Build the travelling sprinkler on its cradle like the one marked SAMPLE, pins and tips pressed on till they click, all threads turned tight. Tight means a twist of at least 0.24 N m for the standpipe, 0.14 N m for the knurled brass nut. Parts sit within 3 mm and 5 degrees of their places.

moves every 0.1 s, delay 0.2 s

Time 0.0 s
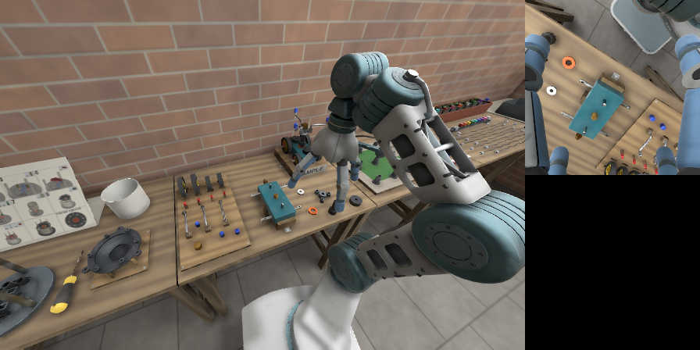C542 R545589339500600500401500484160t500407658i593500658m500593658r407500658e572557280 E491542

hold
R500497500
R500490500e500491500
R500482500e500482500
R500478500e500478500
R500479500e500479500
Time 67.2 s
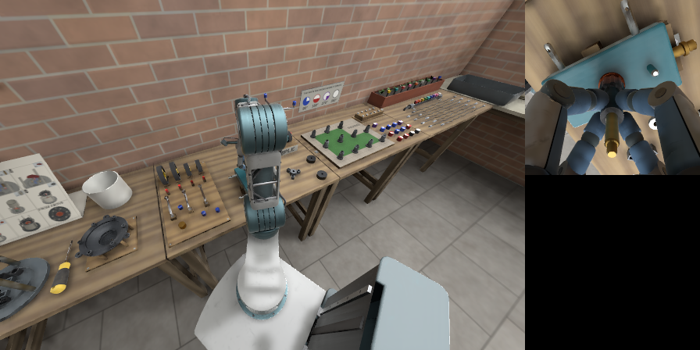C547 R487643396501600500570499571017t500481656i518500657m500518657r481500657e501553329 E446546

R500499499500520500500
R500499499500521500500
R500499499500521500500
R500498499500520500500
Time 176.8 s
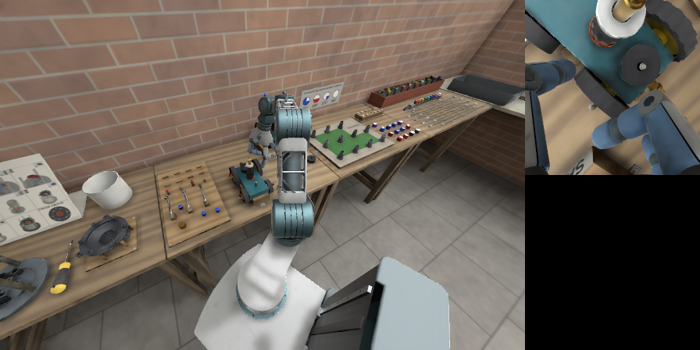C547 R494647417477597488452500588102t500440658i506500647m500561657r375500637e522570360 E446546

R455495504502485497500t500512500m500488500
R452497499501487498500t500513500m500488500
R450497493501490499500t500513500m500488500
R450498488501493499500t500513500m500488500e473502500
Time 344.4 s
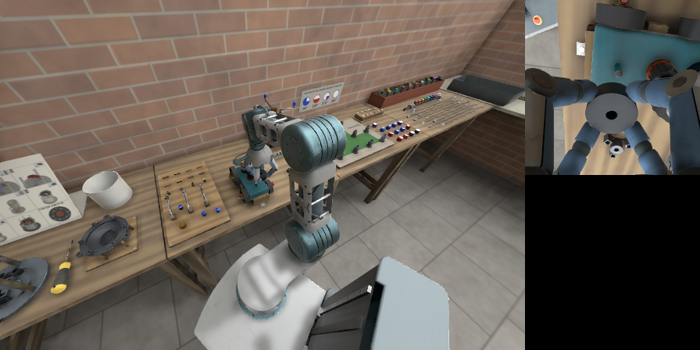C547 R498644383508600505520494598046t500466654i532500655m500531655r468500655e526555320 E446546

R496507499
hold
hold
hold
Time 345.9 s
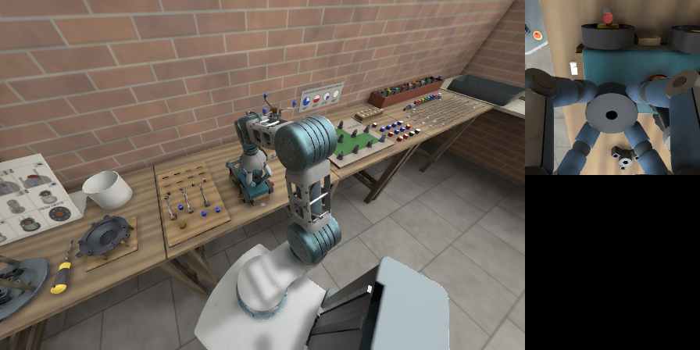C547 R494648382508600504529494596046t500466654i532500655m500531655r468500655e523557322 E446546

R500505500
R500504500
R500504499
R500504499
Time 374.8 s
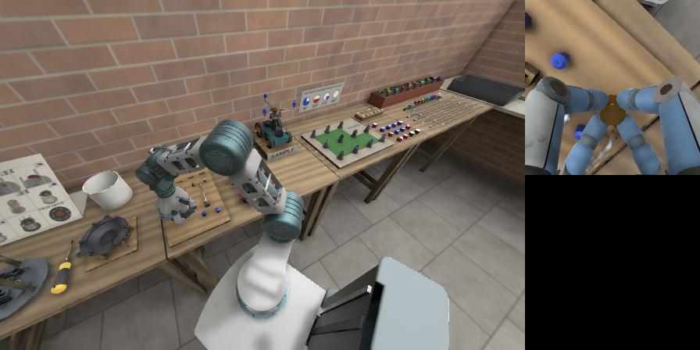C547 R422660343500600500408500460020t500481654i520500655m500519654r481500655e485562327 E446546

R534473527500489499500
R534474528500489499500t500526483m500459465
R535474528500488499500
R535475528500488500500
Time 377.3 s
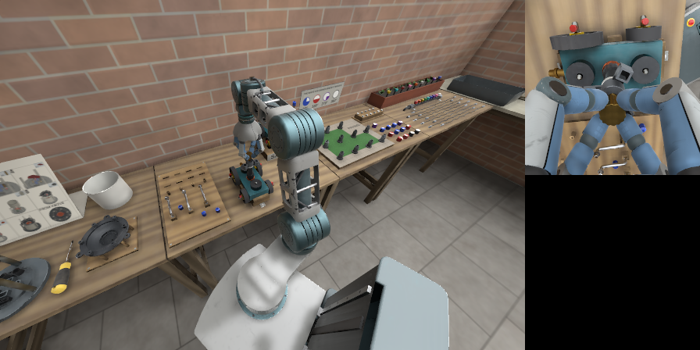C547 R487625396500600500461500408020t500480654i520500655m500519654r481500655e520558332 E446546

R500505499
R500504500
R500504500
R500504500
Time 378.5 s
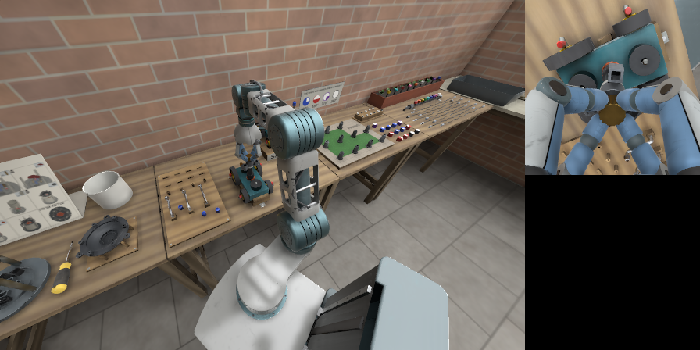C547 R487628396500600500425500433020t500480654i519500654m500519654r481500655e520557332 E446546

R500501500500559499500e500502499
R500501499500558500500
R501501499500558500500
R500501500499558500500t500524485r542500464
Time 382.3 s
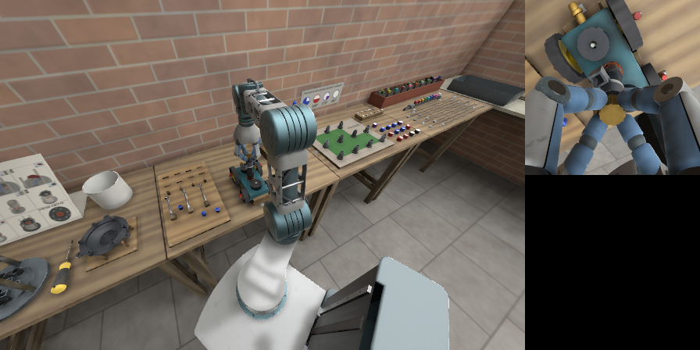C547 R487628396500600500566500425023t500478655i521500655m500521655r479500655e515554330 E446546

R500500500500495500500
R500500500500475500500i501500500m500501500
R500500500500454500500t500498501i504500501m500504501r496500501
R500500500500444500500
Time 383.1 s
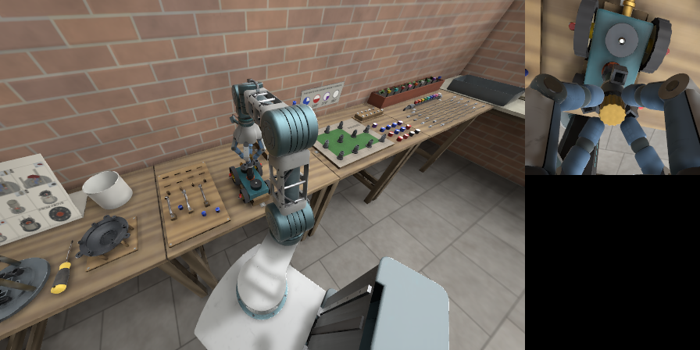C547 R487628396500600500600500493033t500474655i526500656m500526655r474500656e516555330 E446546

R501500499500441500500t500498501m500502501
R500500500499442500500r498500501
R499500500499442500500t500499500m500501500
R500500500500442500500
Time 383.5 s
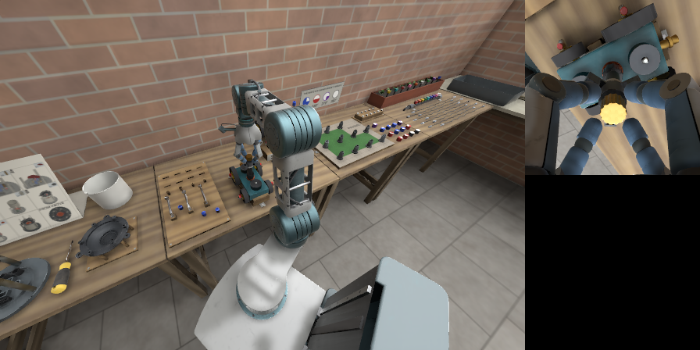C547 R487628396500600500562500579041t500470657i530500657m500530657r470500658e517555330 E446546

R500500500500442500500
R500500500500442500500
R500500500500441500500e504504502
R500500500500441500500
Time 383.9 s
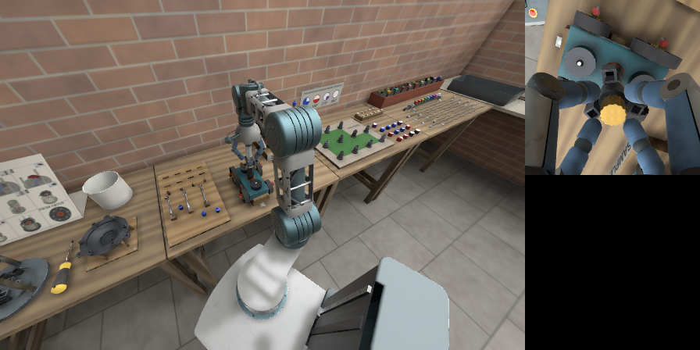C547 R487628396500600500481500598042t500469657i530500657m500531657r469500658e518556331 E446546

R500500500500442500500
R499500500500442500500
R500501500500442500500
R501500500500442500500
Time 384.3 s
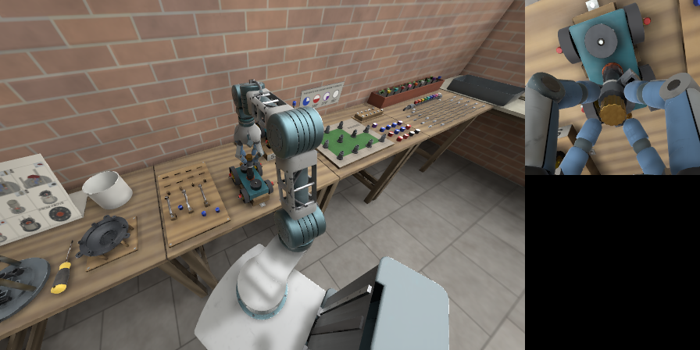C547 R487628396500600500413500549042t500469657i530500657m500531657r469500658e519556331 E446546

R500500500500442500500
R499500500500441500500
R499500500500441500500
R500500500500442500500e502504501
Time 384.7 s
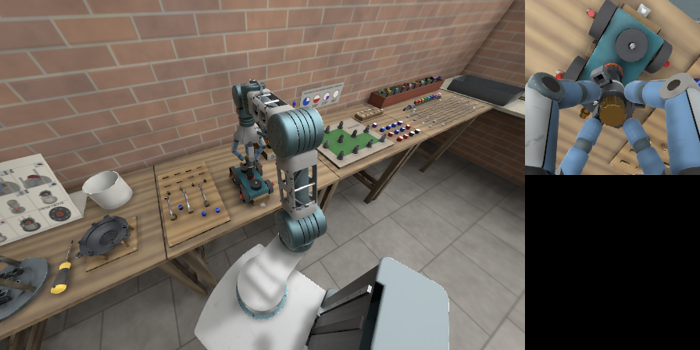C547 R487628396500600500406500466042t500469657i530500657m500531657r469500658e519557331 E446546

R500500500501442500500
R501500499500442500500
R500500500500446500500
R499500500500466500500
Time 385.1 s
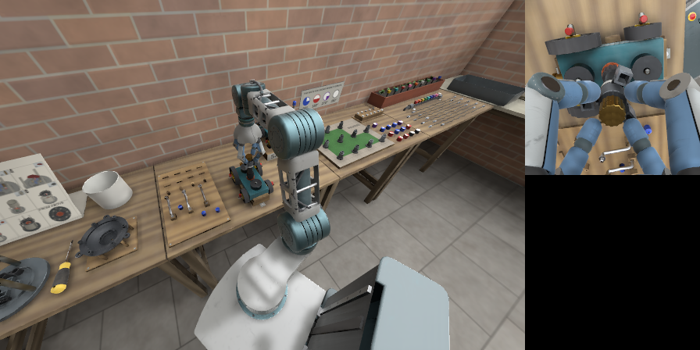C547 R487628396500600500465500406042t500469657i531500657m500531657r469500658e520558332 E446546

R500500500500487500500
hold
R500500500
Rt500504500i495500500m500496500r505500500
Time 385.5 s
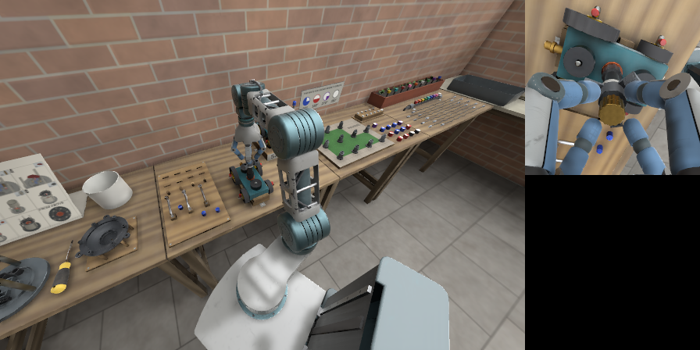C547 R487628396500600499506499400042t500469657i530500657m500531657r469500658e520558332 E446546

hold
Rt500505500i495500500m500496500r505500500
Rt500505500i495500500m500496500r505500500
Rt500505500i495500500m500496500r505500500
R500500500500502500500t500505500i495500500m500496500r505500500
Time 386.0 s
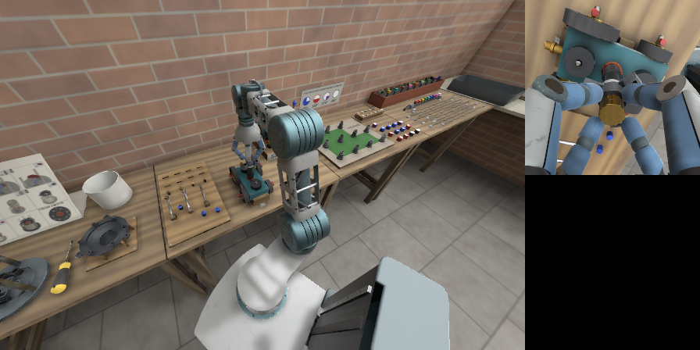C547 R487628396500600500506499400035t500473657i526500658m500527657r473500658e520558332 E446546

R500500500500508500500t500505500i495500500m500496500r505500500
R500500500500527500500t500499500i499500500m500496500r501500500
R500500500500546500500m500496500
R500500500500556500500t500505498i492500497m500495498r508500497
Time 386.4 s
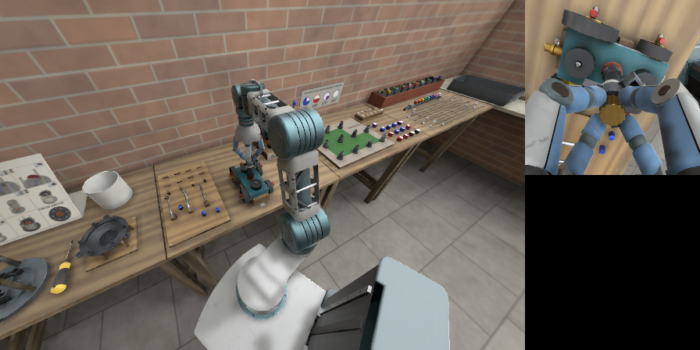C547 R487628396500600500501500400026t500478658i522500658m500523657r478500658e520558332 E446546

R500500500500558500500t500514495i481500491m500484492r520500491e501501500
R500500500500558500500t500520491i471500484m500474485r529500484
R500500500500558500500t500520489i469500481m500472482r531500481
R500500500500559500500i470500482m500472483
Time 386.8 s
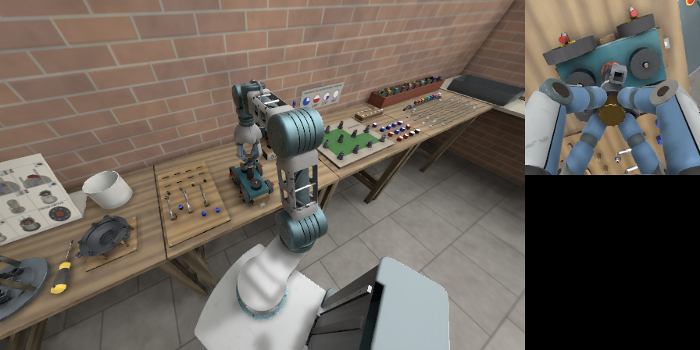C547 R487628396500600500432500426023t500479657i521500658m500521657r479500658e520557331 E446546

R500499500500559500500
R500499500500558500500
R500499500499558500500e500500501
R500499500500558500500
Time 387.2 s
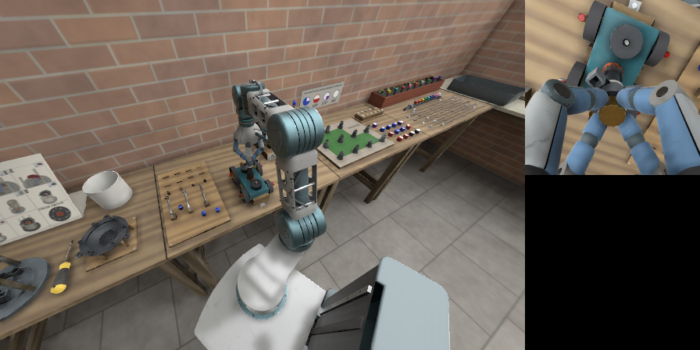C547 R487628396500600500400500504021t500480657i520500658m500520657r480500658e519556331 E446546

R500499500500558500500
R500499500500558500500
R500499500500558500500
R500499500500558500500e501500500
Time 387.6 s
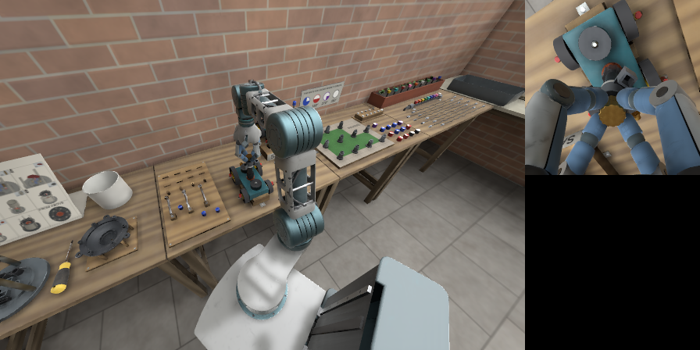C547 R487628396500600500437500578021t500480657i520500658m500520657r480500658e518556331 E446546

R500499500500559500500
R500499500500559500500
R500499500500558500500
R500499499500558500500
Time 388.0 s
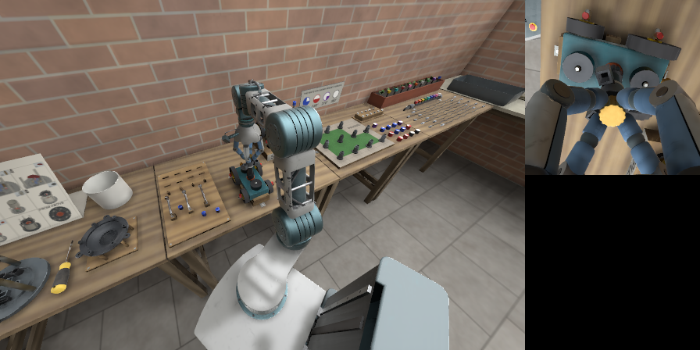C547 R487628396500600500518500598021t500480657i520500658m500520657r480500658e518556331 E446546

R500499499500558500500i470501482m500473484r530501482
R500499499500558500500i470501481r530501482
R500499499500558500500i470501481r530501482e500500499
R500499499500558500500i470501481r530501482
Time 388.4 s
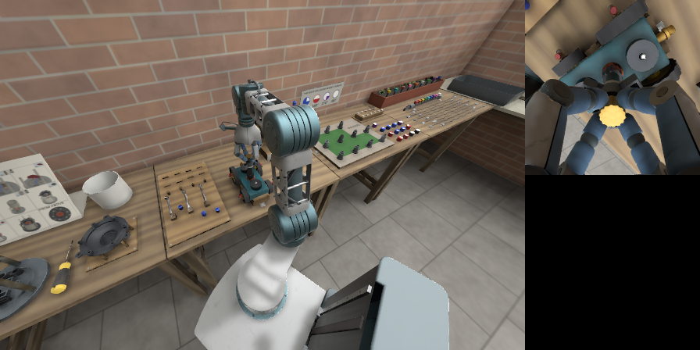C547 R487628396500600500586500550021t500480657i520500658m500520657r480500658e516555330 E446546

R500499499500558500500i470501481r530501482
R500500499500558500500i470502482r530502482
R500499499500554500500i470502482r530502482
R500499499500535500500i470502482r530502482
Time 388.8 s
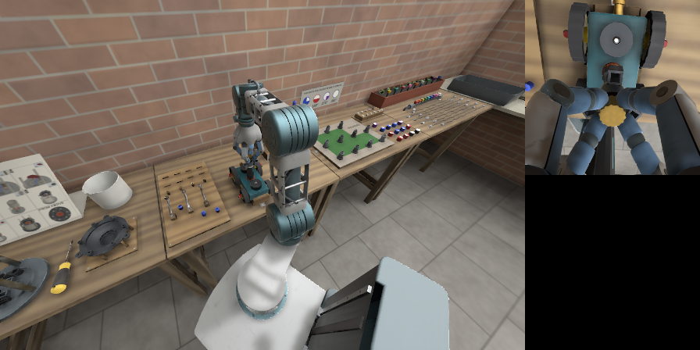C547 R487628396500600500598500478021t500480657i520500657m500520657r480500658e516555330 E446546

Ri470502482r530502482
Rt500519490i470502481r530502482
Ri470502481r530502481
Rt500514493i477502487m500479489r523502487
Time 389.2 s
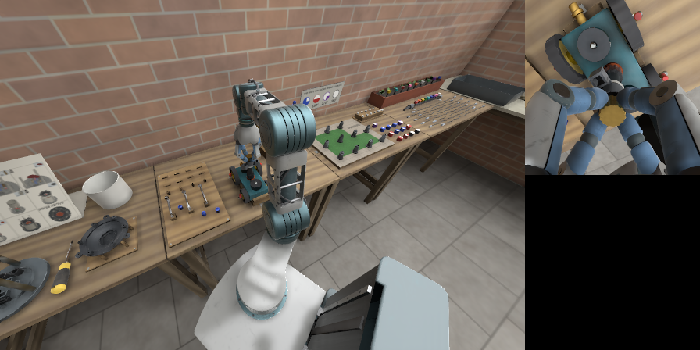C547 R487628396500600500566500425021t500480657i520500658m500520657r480500658e514554329 E446546

Rt500505498i492501497m500493497r508501497
Rt500499500i501500500m500501500r499500500
Rt500497500i503500500m500503500r497500500
R500500500500495500500t500495500i505500500m500505500r495500500
R500500500500475500500t500494500i507500499m500507500r493500499e505501502
R500500500500455500500t500495500m500505500r495500499
R501500500500444500500t500498500i503500499
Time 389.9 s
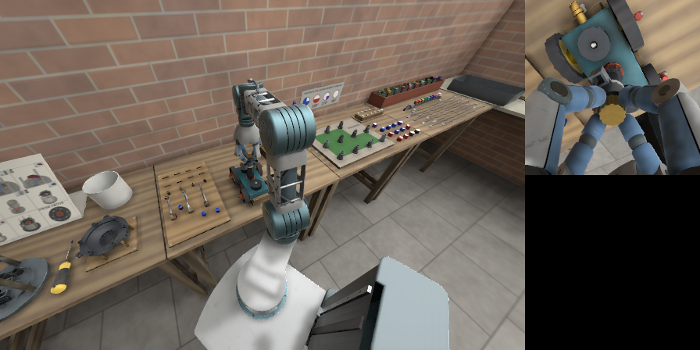C547 R487628396500600500568500427028t500476657i523500658m500523657r477500658e514554329 E446546

R500500500500442500500i501500500r499500500
R499500500500442500500
R500500500500442500500
R500500500500441500500e505503502
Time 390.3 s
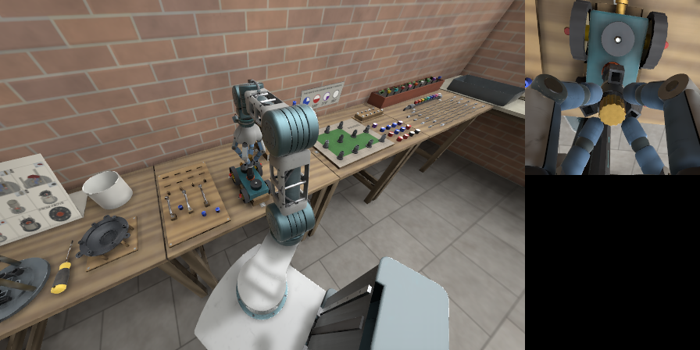C547 R487628396500600500600500493037t500472657i528500657m500528657r472500657e516555330 E446546

R500500500500441500500
R501500500500442500500
R499500500500442500500
R499500500500442500500
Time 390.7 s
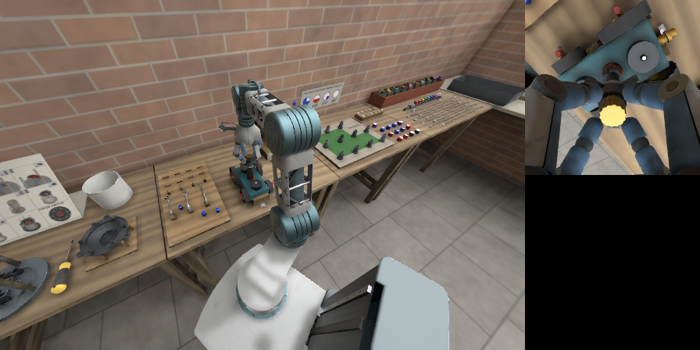C547 R487628396500600500570500571037t500472657i529500657m500528657r471500657e517555331 E446546

R501499500500442500500
R500499500500441500500
R499500500499441500500
R500500500499442500500e503503503
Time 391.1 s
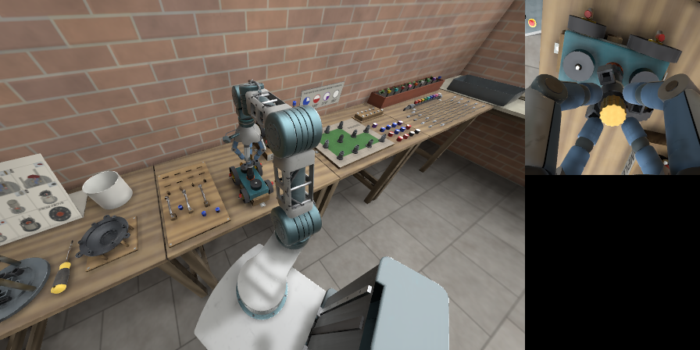C547 R487628396500600500492500600037t500472657i528500657m500528657r471500657e518556331 E446546

R500500500500442500500
R500500499500442500500
R499500500500442500500
R500501501500442500500
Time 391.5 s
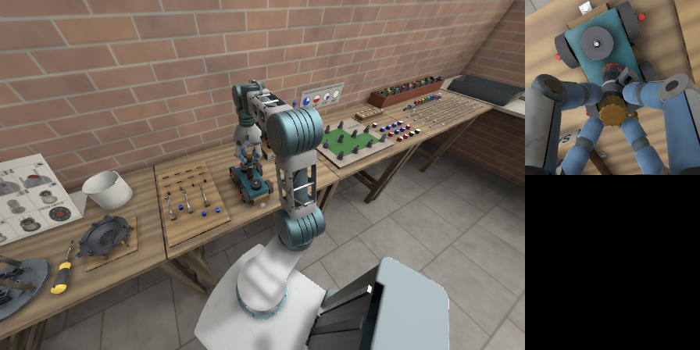C547 R487628396500600500419500559037t500472657i528500657m500528657r471500657e519557331 E446546

R501500500500441500500
R500500499500441500500
R499500500500442500500e502503500
R500500500501442500500
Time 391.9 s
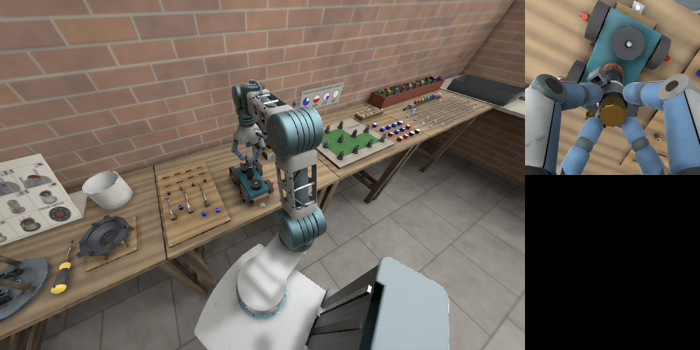C547 R487628396500600499403500476037t500472657i528500657m500528657r471500657e519557332 E446546

R501499500500442501500
R500499500500442500500
R500500500500445500500
R499500499500465500500
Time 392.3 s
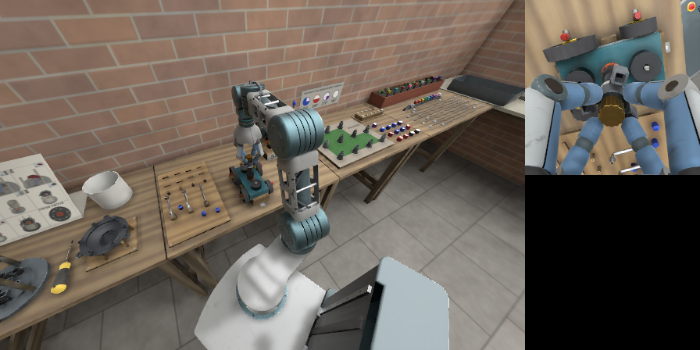C547 R487628396500600500455500411037t500472657i528500657m500528657r471500657e520557332 E446546

R500500500
R500500500500498500500
R500500500
Rt500504500i495500500m500496500r505500500
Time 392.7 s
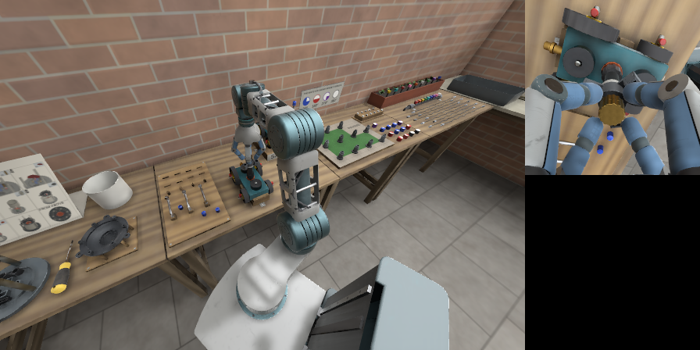C547 R487628396500600500506499400037t500472657i528500657m500528657r471500657e519558332 E446546

hold
R500500500500501500500t500504500i495500500m500496500r505500500
R500500500500502500500t500505500i495500500m500496500r505500500
R500500500500508500500i495500500m500496500r505500500
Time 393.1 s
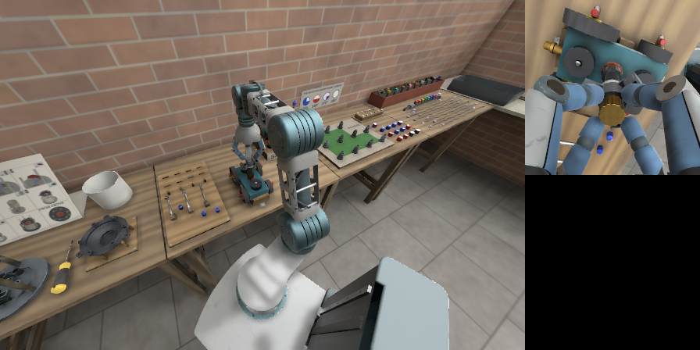C547 R487628396500600499506499400032t500475657i525500657m500526657r474500657e520558332 E446546

R500500500500527500500t500502500i495500500m500496500r505500500
R500500500500546500500t500499500i500500499m500496501r500500499e501501500
R500500500500556500500t500504498i494500497m500495498r506500497
R500500500500558500500t500512494i482500491m500485492r518500491
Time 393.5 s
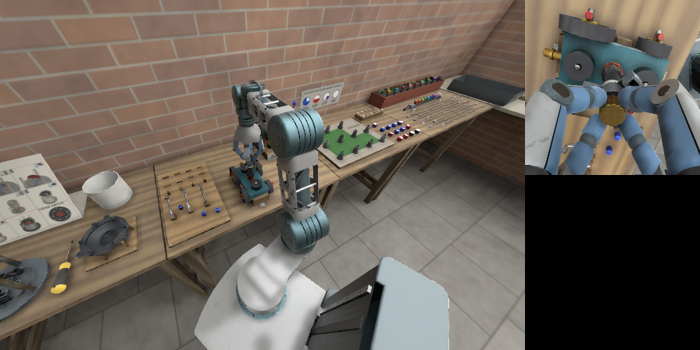C547 R487628396500600500488500401025t500478658i522500658m500522657r478500658e520557332 E446546

R500500500500558500500t500519490i473500484m500475484r528500484
R500500500500558500500t500520490i471500483m500473483r530500483
R500499500500559500500e501501500
R500499500500559500500
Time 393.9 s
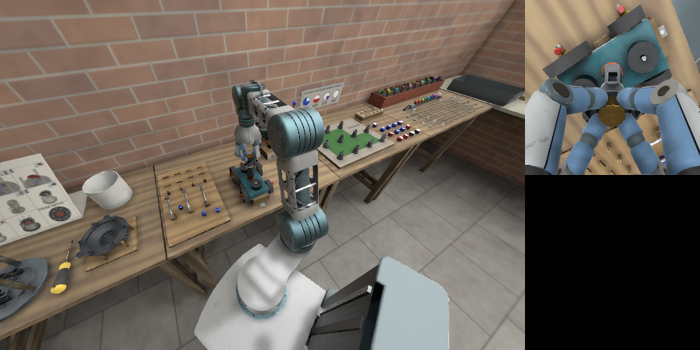C547 R487628396500600500418500443021t500480657i520500657m500520657r480500657e519557331 E446546

R500499500500558500500
R500499500499558500500
R500499500500558500500
R500499500500558500500
